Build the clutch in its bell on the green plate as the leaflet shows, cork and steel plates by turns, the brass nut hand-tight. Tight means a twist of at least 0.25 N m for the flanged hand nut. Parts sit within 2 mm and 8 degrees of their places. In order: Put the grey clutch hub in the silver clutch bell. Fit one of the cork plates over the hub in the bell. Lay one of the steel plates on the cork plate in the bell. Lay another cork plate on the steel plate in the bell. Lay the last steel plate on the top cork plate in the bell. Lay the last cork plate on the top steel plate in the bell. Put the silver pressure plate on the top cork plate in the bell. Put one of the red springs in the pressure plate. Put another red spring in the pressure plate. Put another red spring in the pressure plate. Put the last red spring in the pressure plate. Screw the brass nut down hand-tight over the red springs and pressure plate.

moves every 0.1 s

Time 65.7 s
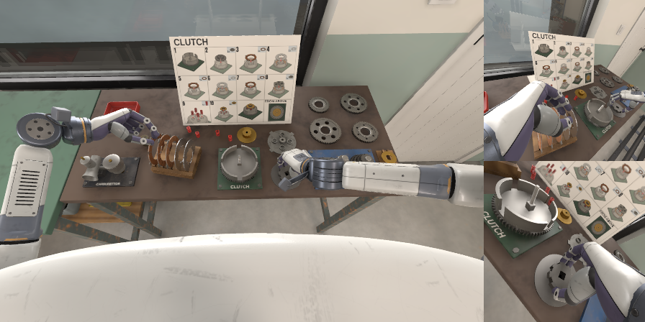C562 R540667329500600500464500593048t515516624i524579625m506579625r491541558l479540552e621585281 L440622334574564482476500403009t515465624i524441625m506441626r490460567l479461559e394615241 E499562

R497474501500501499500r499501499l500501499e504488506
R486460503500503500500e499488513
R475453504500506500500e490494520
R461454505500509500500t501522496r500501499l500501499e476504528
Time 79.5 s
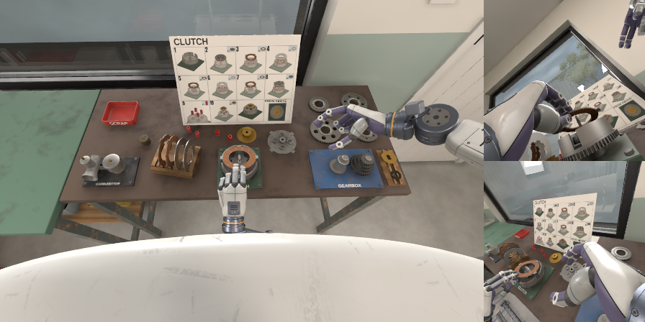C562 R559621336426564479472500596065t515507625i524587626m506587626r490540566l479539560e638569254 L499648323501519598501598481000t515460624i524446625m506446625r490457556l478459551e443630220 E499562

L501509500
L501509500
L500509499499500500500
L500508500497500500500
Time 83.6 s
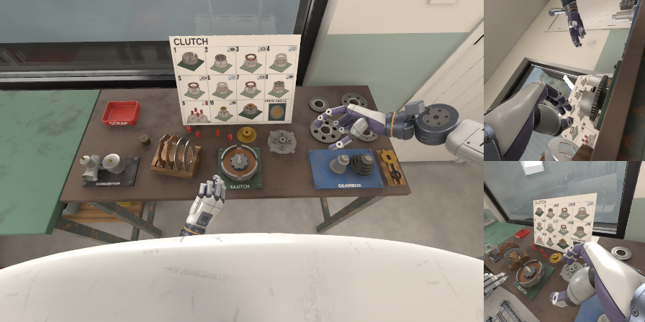C562 R559621336426564479472500596065t515507625i524587626m506587626r490540566l479539560e638569254 L479655315500523597435574483009t515466625i524441626m506441625r490459566l479461560e412622212 E499562

L479502502503506520500
L479502502503506520500
L479501501503505520500
L479501502504506520500
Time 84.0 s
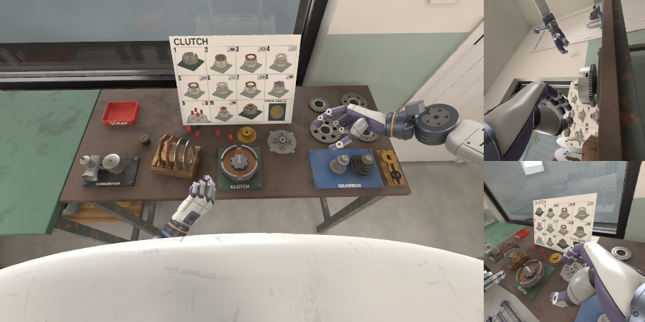C562 R559621336426564479472500596065t515507625i524587626m506587626r490540566l479539560e638569254 L471655316502518598416554492009t515466625i524441626m506441625r490459566l479461560e402617214 E499562

L480501502504506520500
L479502502503506520500
L479501502503505520500
L478501503504505520500
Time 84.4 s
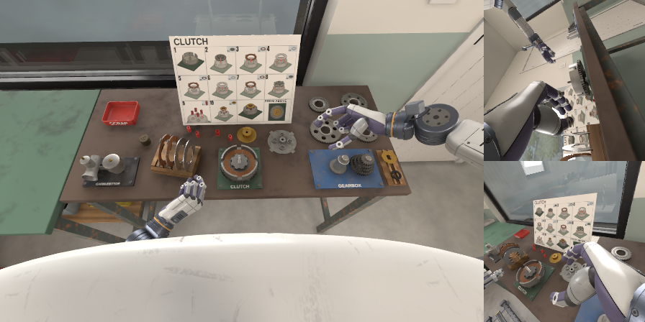C562 R559621336426564479472500596065t515507625i524587626m506587626r490540566l479539560e638569254 L463656317505515599404529501009t515466625i524441626m506441625r490459566l479461560e392610216 E499562

L479501503504506520500
L482501509503505518500
L487501517502504514500
L494500523502503510500e492497522
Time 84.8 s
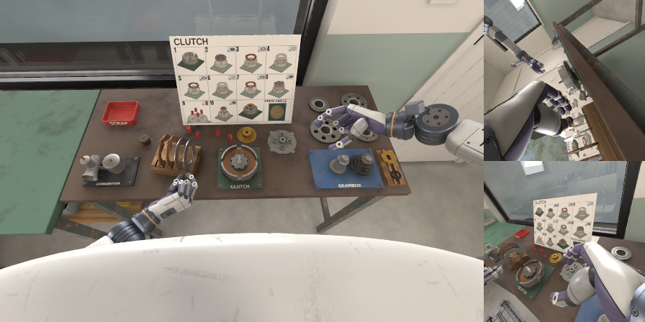C562 R559621336426564479472499596065t515507625i524587626m506587626r490540566l479539560e638569254 L456656320509512599400505508009t515466625i524441626m506441625r490459566l479461560e385605220 E499562

L499500524e497502522
L502501518e500504516
L502500509
L501500502
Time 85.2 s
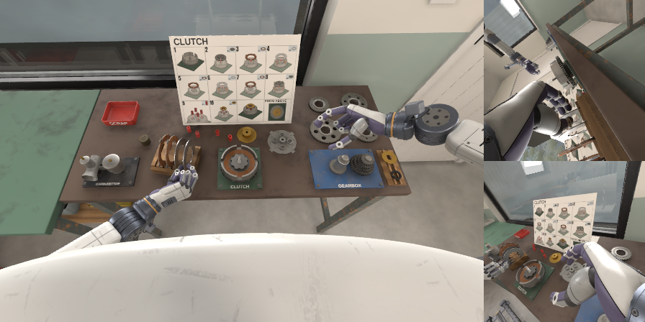C562 R559622336426564479472500596065t515507625i524587626m506587626r490540566l479539560e638569253 L456656327510511599400501510009t515466625i524441626m506441625r490459566l479461560e384606227 E499562

hold
hold
Lt500494500i500506500m500505500
hold
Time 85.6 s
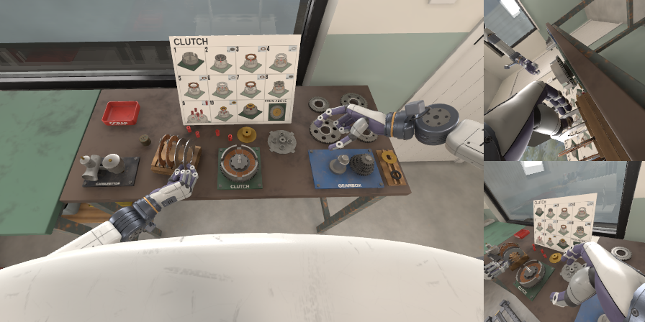C562 R559621336426564479472500596065t515507625i524587626m506587626r490540566l479539560e638569254 L456656327510511599400501510007t515464625i524443626m506442625r490459566l479461560e384606227 E499562

Lt500494500i500507500m500505500
hold
Lt500494498i499504498m500502499r500500499l500500499
Lt501488495i498506497m500504497r500500497l500500497
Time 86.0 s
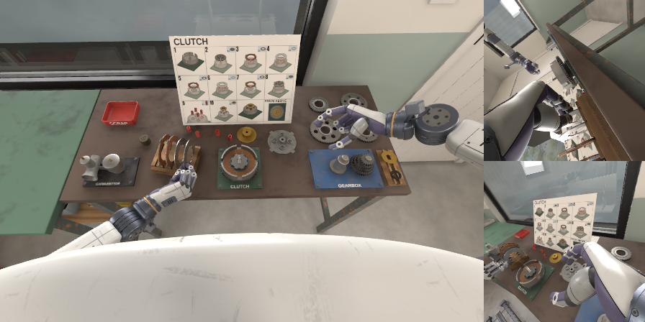C562 R559621336426564479472499596065t515507625i524587626m506587626r490540566l479539560e638569254 L456656327510511599400501510000t515461625i524447627m506446626r490459566l479461560e384606227 E499562

Lt501485493i498508496m500506496l501500497
Lt501486495r500500497
Lm499506497r500500497l501499498
Ll500500498
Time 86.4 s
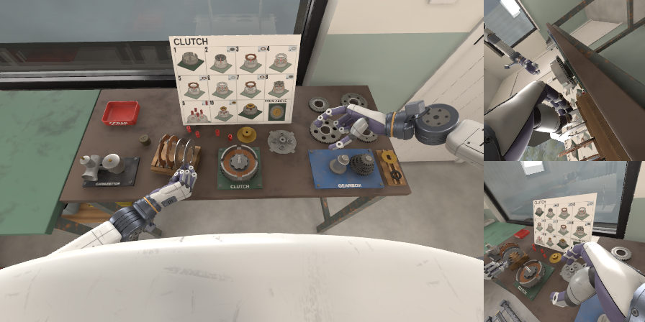C562 R559621336426564479472500596065t515507625i524587626m506587626r490540566l479539560e638569254 L456656327510511599400501510000t515459624i524447626m507447624r490459563l479461557e384606227 E499562

Lr500500497l500500498
Lt502486495i497508497l500500498
L500493500r500499497l500499498
L500480500
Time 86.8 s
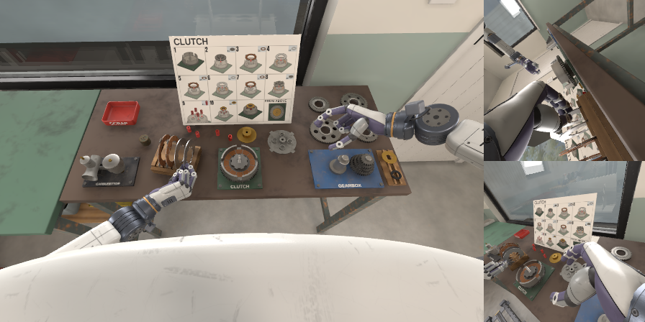C562 R559621336426564479472500596065t515507625i524587626m506587626r490540566l479539560e638569254 L456654327510511599400501510000t515459624i523447626m506447625r490459558l479460553e384606227 E499562

L502465500500499498500r500499498l500499498
L504453500500499495500
L509455499499498491500m500506498r499499498
L515467499499497485500
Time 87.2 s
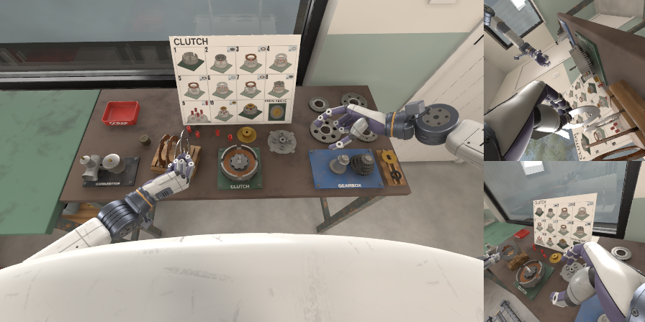C562 R559621336426564479472499596065t515507625i524587626m506587626r490540566l479539560e638569254 L459638327509512599401510508000t515459624i523447626m506446625r490458556l478459552e381602223 E499562

L520481499499496481500
L521489499500496479500
L520494499500496479500
L520498499500496480500
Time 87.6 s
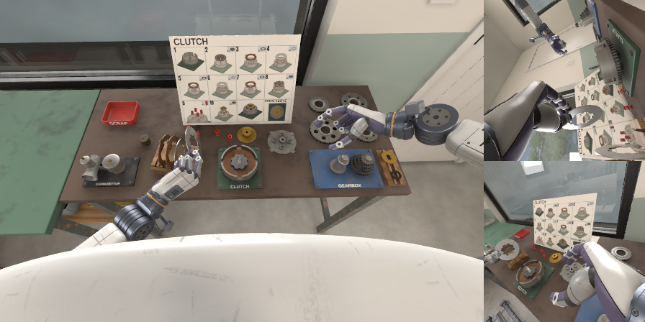C562 R559621336426564479472500596065t515507625i524587626m506587626r490540566l479539560e638569254 L465634327507511599406534503000t515459624i523448626m506446626r490458556l478459551e389609219 E499562

L521499499499496479500
L521498499499496479500e526518497
L521498499499496479500
L520498499499496480500
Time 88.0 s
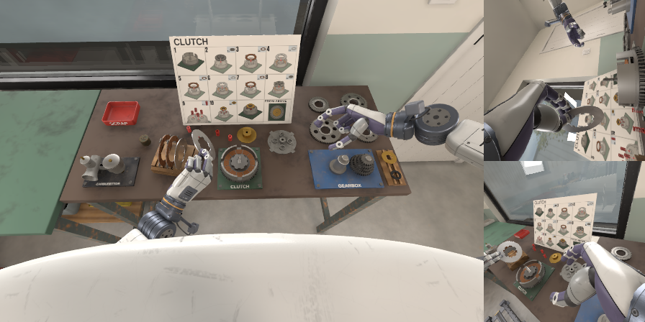C562 R559622336426564479472499596065t515507625i524587626m506587626r490540566l479539560e638569254 L474633326504511599419559497000t515459624i523447626m506446626r490458556l478459551e400617218 E499562

L520499499499496480500t501486495m499507496r500499500l500499499
L520498499499496480500
L521498499499496479500
L521498499499496479500
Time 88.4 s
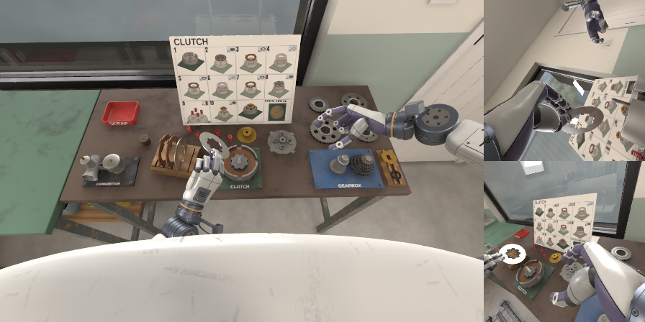C562 R559622336426564479472500596065t515507625i524587626m506587626r490540566l479539560e638569254 L482633326502512599442581491000t515459624i523447626m506446625r490457556l478458551e413623217 E499562

L520498499499496480500
L520499499499496480500
L520498499499496480500
L521498499499496479500
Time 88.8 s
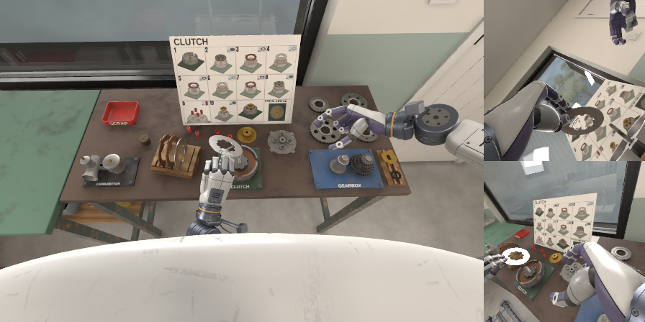C562 R559622336426564479472500596065t515507625i524587626m506587626r490540566l479539560e638569254 L490632326500513599467594487000t515459624i523447626m506446625r490457556l478458551e426627216 E499562

L521498499499496479500
L520500499499495480500e533506504
L518505499499496482500
L515514499499497485500
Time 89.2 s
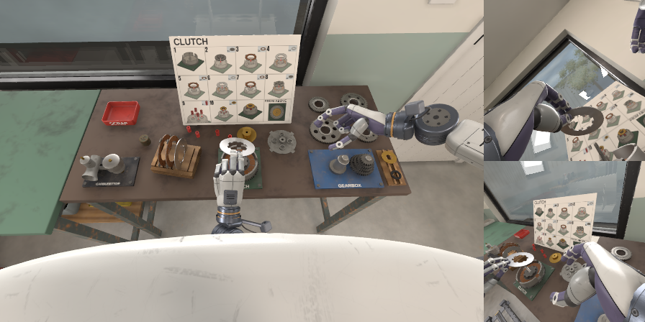C562 R559622336426564479472500596065t515507625i524587626m506587626r490540566l479539560e638569254 L498633325498515599494599485000t515459624i523447626m506446625r490457556l478458551e438630217 E499562

L510521500499498490500
L504523500
L501518500500500499500
L500510500
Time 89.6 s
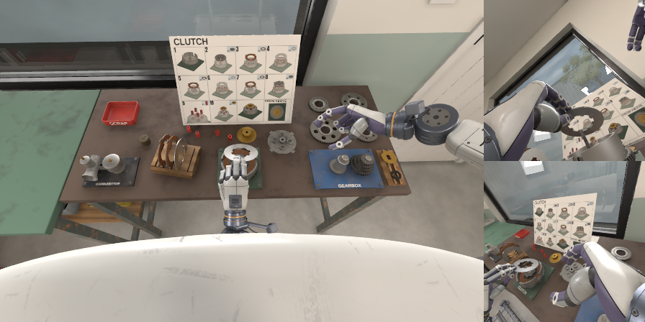C562 R559621336426564479472500596065t515507625i524587626m506587626r490540566l479539560e638569254 L500641325498516599500599484000t515459624i523447626m506446625r490457556l478458551e444630220 E499562

hold
hold
hold
L500503500499497500500
L500506500498493501500
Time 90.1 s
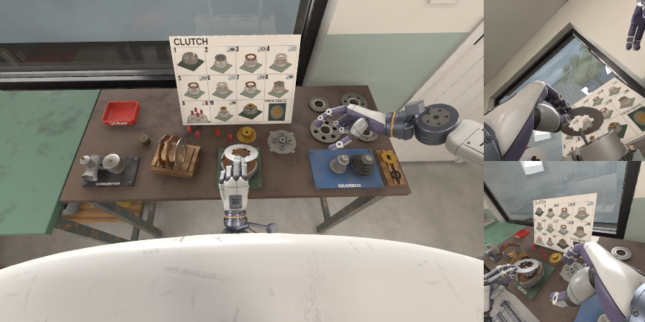C562 R559621336426564479472500596065t515507625i524587626m506587626r490540566l479539560e638569254 L500642325497516599500599484000t515459624i523447626m506446625r490457556l478458551e444631220 E499562

L501508500498491501500
L502507500498492501500
L502508500498495501500e509500504
L500508500499497501500e501501507
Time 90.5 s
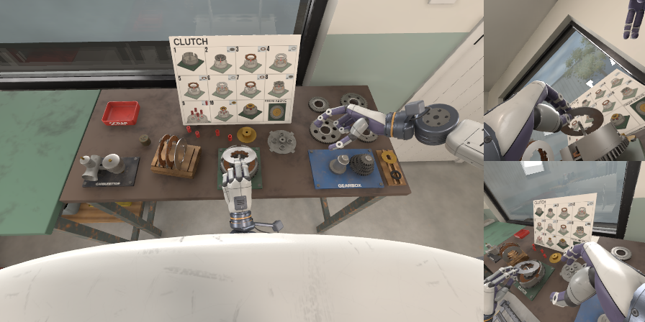C562 R559622336426564479472499596065t515507625i524587626m506587626r490540566l479539560e638569254 L500645325486519597501598481000t515459624i523447626m506446625r490457556l478458551e450630220 E499562

L499509501e497502509
L500509500e497502509
L500509499
L500508497501500500500t502487495i499507497m500508495
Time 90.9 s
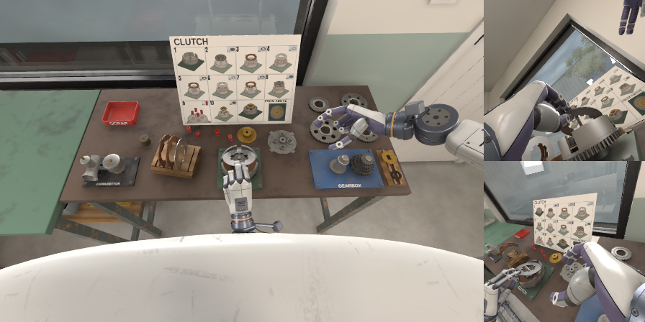C562 R559622336426564479472500596065t515507625i524587626m506587626r490540566l479539560e638569254 L500649325485519597500598481000t515459624i523447626m506446625r490457556l478458551e450631223 E499562

L500508497500500499500
L501508497498500499500
L500508497495500499500
L500508497493500499500
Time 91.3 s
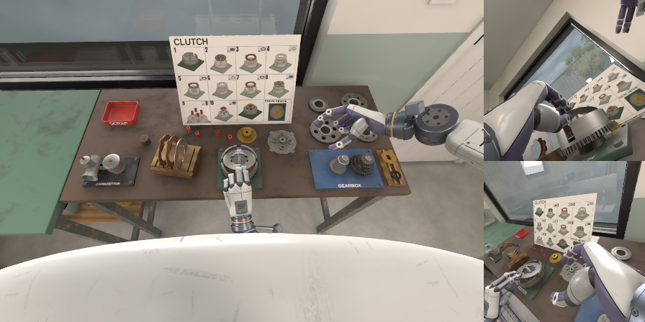C562 R559622336426564479472500596065t515507625i524587626m506587626r490540566l479539560e638569254 L500652324485521597501598478000t515459624i524447625m507447624r490457556l478458551e450631223 E499562

L500507497492500498500
L500507498492500498500
L500508498493500499500
L501509499494500499500
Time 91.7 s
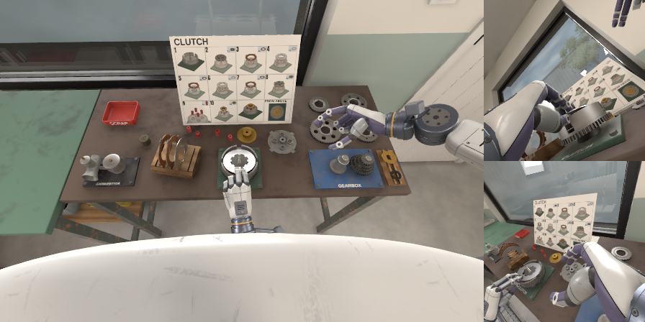C562 R559622336426564479472499596065t515507625i524587626m506587626r490540566l479539560e638569254 L500655323486532594503595468000t515460624i524448625m507447624r490457556l478458551e451630219 E499562

hold
hold
Lt502486495m499506498
hold
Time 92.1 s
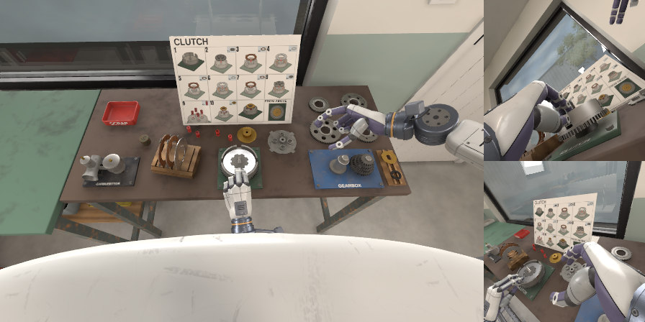C562 R559622336426564479472500596065t515507625i524587626m506587626r490540566l479539560e638569254 L500657323486534593504594466000t515460624i524448625m507447624r490457556l478458551e451630219 E499562

hold
Lt501492498i499503499m500503499
L500499500t500499500i500500501m500500499
L500498500t500502500i500498500m500498500
L500497499t500504500i500495500m500496500
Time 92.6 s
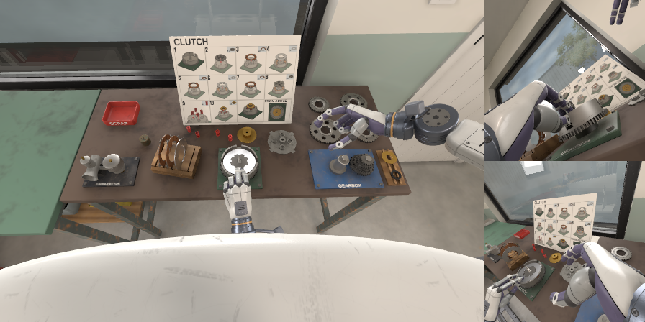C562 R559622336426564479472500596065t515507625i524587626m506587626r490540566l479539560e638569254 L500657323486534593504594466000t514461625i524447626m506447624r490457556l478458551e451630218 E499562

L501498495t501505499i501490500m500493500r500501502l500501501
L501499491t501505499i500494499m500495500r500500504l501503503
L500500488t501504499i500498499r500501504l500501504
L500500488m500499501r500503504l500501503
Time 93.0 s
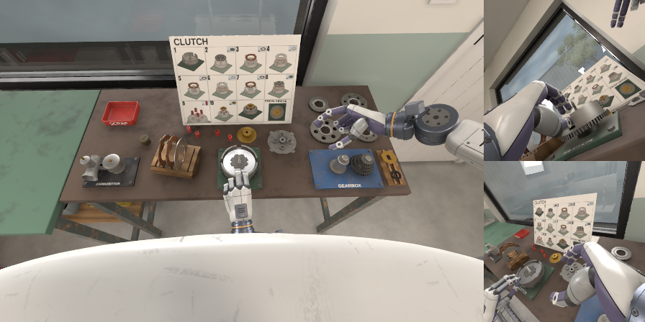C562 R559622336426564479472500596065t515507625i524587626m506587626r490540566l479539560e638569254 L500656320486535593504594466011t515466624i524440625m506440624r490458560l478460553e451629216 E499562

L500500488r500502504l501501505
L500500489t500500501r500502503
L500500493t500499501r500500502l501500504
Li500500501r500500502l500500502
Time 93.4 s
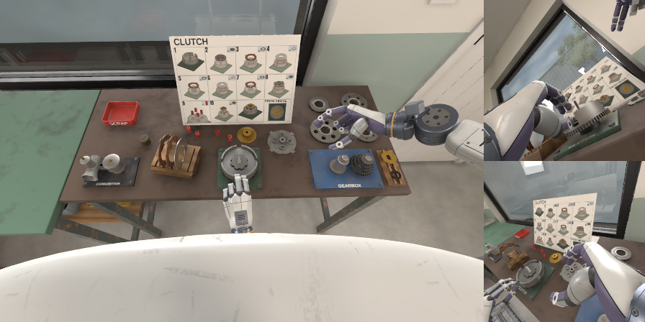C562 R559622336426564479472500596065t515507625i524587626m506587626r490540566l479539560e638569254 L500656316486535593504594466014t515468624i524440625m506440625r490461564l479461558e450629213 E499562

hold
Lt500499500r500500502
hold
L497497498500500498500t500496499i499503499m500502499r500499500
L493491495500500495500t500498500i500501500m500501500r500499500
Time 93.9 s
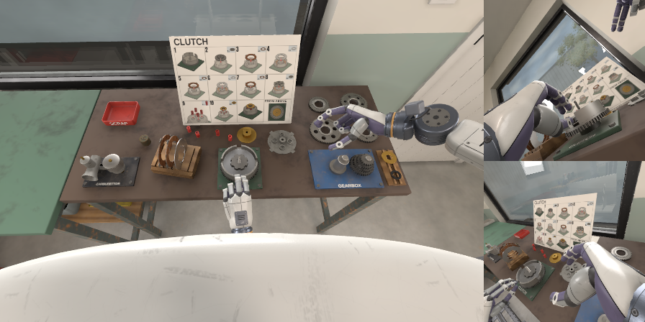C562 R559622336426564479472500596065t515507625i524587626m506587626r490540566l479539560e638569254 L500656316486534593504594466012t515467625i524440626m506440625r490460566l478461560e450629213 E499562

L485490494501501490500m500501500
L476494498501501485500
L469499502502502481500e475500499
L467500503502502480500e474499501
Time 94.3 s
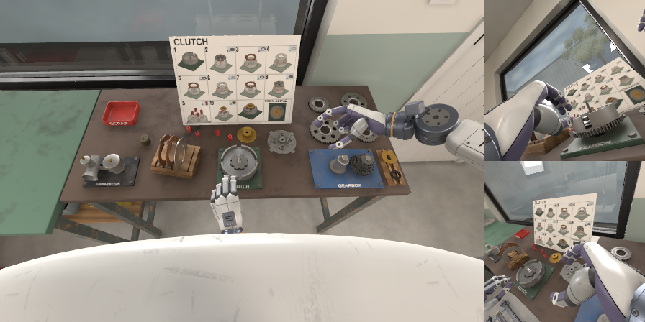C562 R559622336426564479472499596065t515507625i524587626m506587626r490540566l479539560e638569254 L492653315495535593521592467009t515465625i524441626m506441625r490460566l478461560e443628210 E499562

R500500501 L467501503502502479500e474499501
L468501503501501479500e477497499
L469501502501501480500
L469501502501501480500
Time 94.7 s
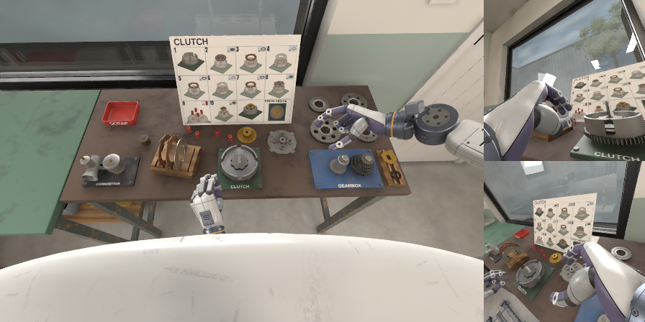C562 R559622336426564479472500596065t515507625i524587626m506587626r490540566l479539560e638569254 L479653316507533594546583468009t515465625i524441626m506441625r490460566l478461560e433627210 E499562

L468501503502501480500
L468501504502501479500
L468501503502502479500
L468501502501502479500
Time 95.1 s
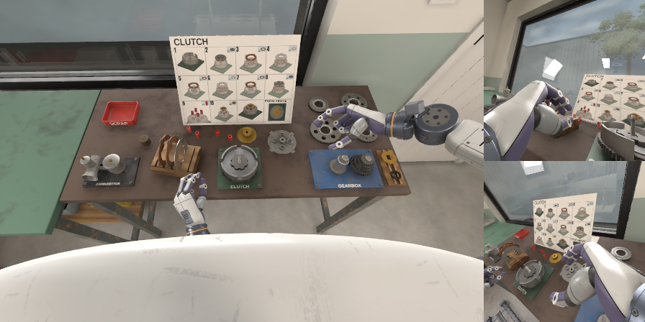C562 R559622336426564479472500596065t515507625i524587626m506587626r490540566l479539560e638569254 L467654317518527595566568468009t515465625i524441626m506441625r490460566l478461560e424625210 E499562

L468501503501501480500
L468502503501501480500
L468502503502501479500e476493503
L469502503502502479500
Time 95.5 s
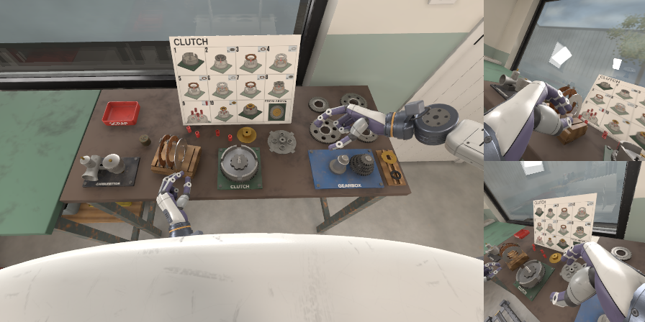C562 R559622336426564479472500596065t515507625i524587626m506587626r490540566l479539560e638569254 L455654318526519594582547467009t515465625i524441626m506441625r490460566l478461560e415622210 E499562

L469502503502502480500
L469502503501501480500
L469502503501501479500
L470501504501501479500
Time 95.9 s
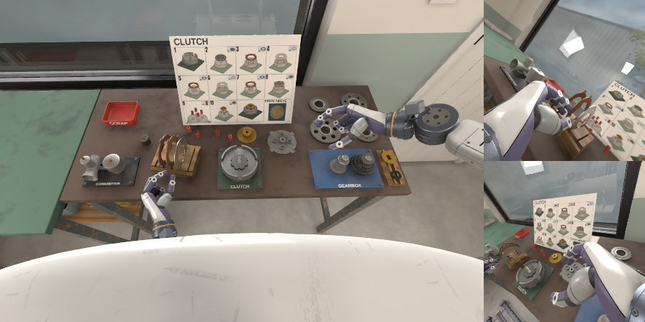C562 R559621336426564479472500596065t515507625i524587626m506587626r490540566l479539560e638569254 L443654319533509594591523466009t515465625i524441626m506441625r490460566l478461560e407619211 E499562

L474501509501502482500
L482501518501501487500
L491501524501501492500
L498500524
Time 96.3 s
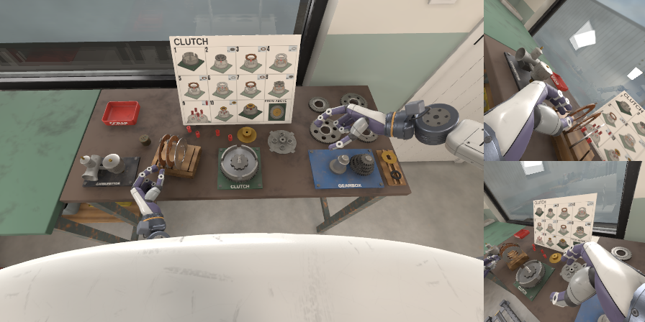C562 R559621336426564479472500596065t515507625i524587626m506587626r490540566l479539560e638569254 L435654325535501594593505465009t515465625i524441626m506441625r490460566l478461560e403618214 E499562

L502500518
L502500509
hold
hold
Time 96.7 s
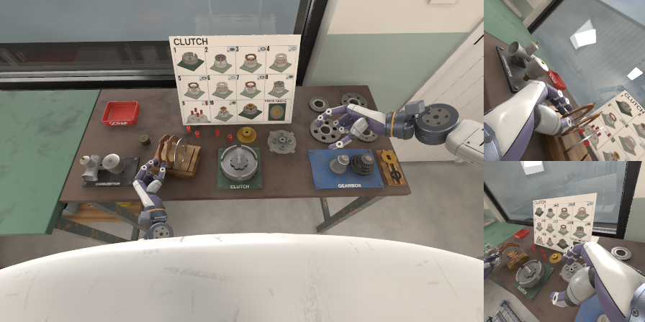C562 R559621336426564479472500596065t515507625i524587626m506587626r490540566l479539560e638569254 L436654330536500593593505464009t515465625i524441626m506441625r490460566l478461560e404619217 E499562

Lt500495500i500506500m500505500
hold
Lt500495500i499507499m500505500
Lt500499500i499503499
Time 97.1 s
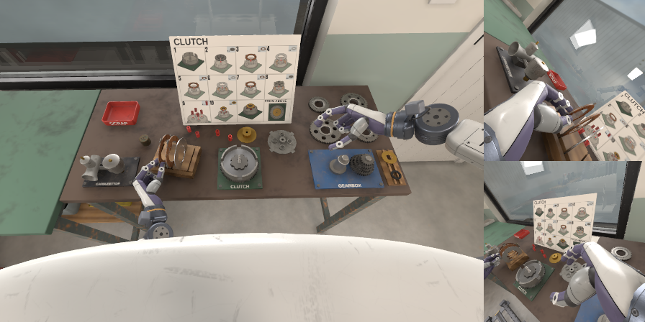C562 R559621336426564479472500596065t515507625i524587626m506587626r490540566l479539560e638569254 L436654330535500593593505465001t515462625i524446626m507445626r490460566l478461560e404619217 E499562

Lt500494497i499504498m500502498r500500499
Lt501488495i499506497m499504497r500500497l501500497
Lt502484494i498508497m499506497
Lr500500497
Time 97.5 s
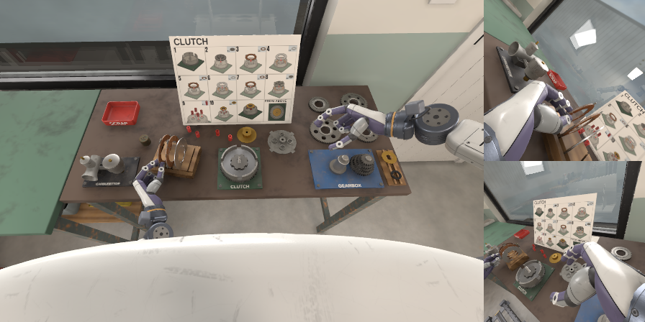C562 R559621336426564479472500596065t515507625i524587626m506587626r490540566l479539560e638569254 L436654330536500593593505465000t515461624i524446625m506446625r490460564l479461557e404619217 E499562

Lt501486495r500500497l501499497
hold
Lr500500497l500500498
Lr500499497l500500498
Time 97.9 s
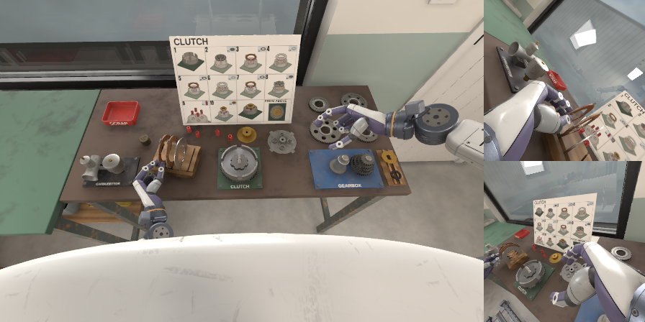C562 R559621336426564479472500596065t515507625i524587626m506587626r490540566l479539560e638569254 L436654330535500594593505465000t515461624i524446626m506446625r490460560l479460554e405619217 E499562

L500493500
L500482500e493495496
L501466500r500499498l500499498e490491493
L502454500500500501500e488489490
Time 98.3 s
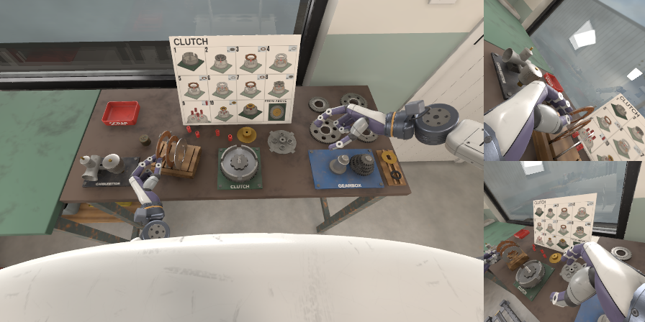C562 R559621336426564479472500596065t515507625i524587626m506587626r490540566l479539560e638569254 L436648330535501594593505465000t515460624i524447625m506446625r490459558l479460552e402618215 E499562

L507447499500499505500e492491490
L515446498501499510500m500506497r499499499l500499499
L522450498502499515500
L526456497502498518500
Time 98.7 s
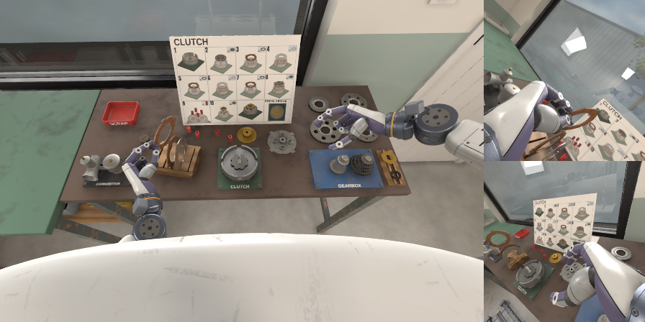C562 R559622336426564479472500596065t515507625i524587626m506587626r490540566l479539560e638569254 L442625329534505594592519466000t515460624i524447626m507446625r490458556l478458551e401616212 E499562

L528465497502498519500
L529472497502498520500
L530481497502498520500
L530487497502498520500
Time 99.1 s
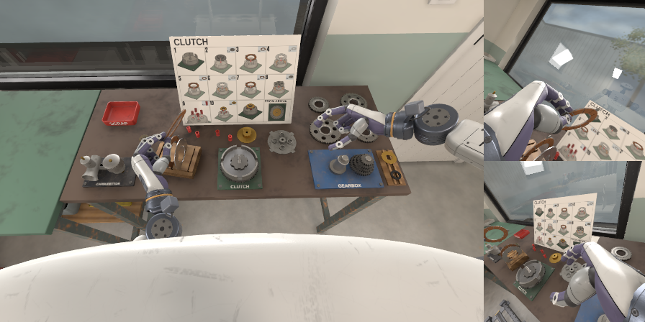C562 R559622336426564479472500596065t515507625i524587626m506587626r490540566l479539560e638569254 L453615328528512595585544470000t515460624i524447626m507446625r490457556l478458551e408620212 E499562

L530495497502498520500
L530500497501498520500e515509507
L530505497501499520500
L530509497502499520500
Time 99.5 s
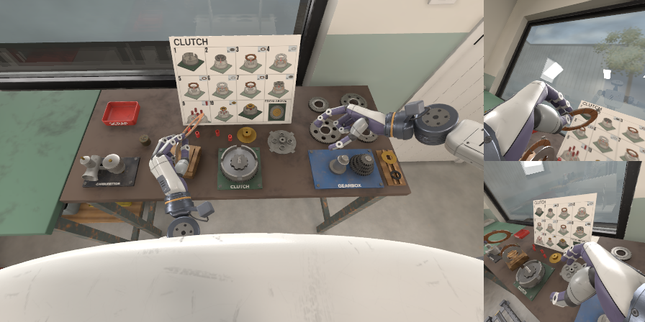C562 R559622336426564479472500596065t515507625i524587626m506587626r490540566l479539560e638569254 L465616327522517596570566472000t515460624i524447626m507446625r490457556l478458551e414623214 E499562

L530513496502498520500
L530514496502498519500
L530516496501499519500
L530517497501499520500
